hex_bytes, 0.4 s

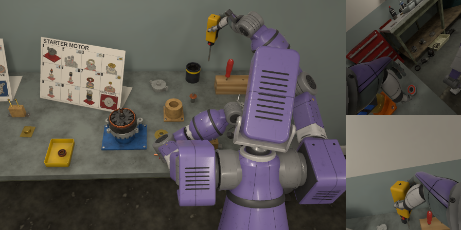R 181 724 1166, -64 71 30, 30 -13 95, 34, tips 24 28 127, 21 79 127, 3 75 128, -13 71 123. L 346 1085 805, 0 100 0, -97 0 23, 50, tips 15 -14 124, 24 -79 125, 7 -79 125, -10 -40 66. Base. Camera 1151, 2 73 68, 100 -2 0

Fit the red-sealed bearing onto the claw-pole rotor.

800800800800800800CB88008008008008008008008008008008008007F17E09C18008008007A5800800800800800800800800800800800800800800800
